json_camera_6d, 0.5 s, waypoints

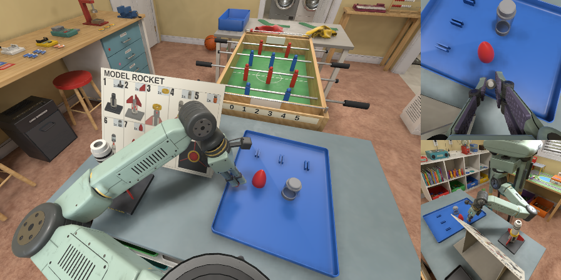R 79 110 580, 44 62 65, 4 71 -70, 17. Base. Head 3 45. Camera 549, 0 -71 -71
{"arm": {"position": [0.079, 0.110, 0.580], "rotation": [0.898, -0.336, -0.285, 0.042, 0.710, -0.703], "gripper": 0.017}, "base": [0.000, 0.000, 0.000], "head": [0.058, 0.787]}

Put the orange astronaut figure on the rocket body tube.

{"arm": {"position": [0.070, 0.059, 0.531], "rotation": [0.773, -0.634, 0.011, 0.510, 0.611, -0.605], "gripper": 0.014}, "base": [0.000, 0.000, 0.000], "head": [0.056, 0.786]}
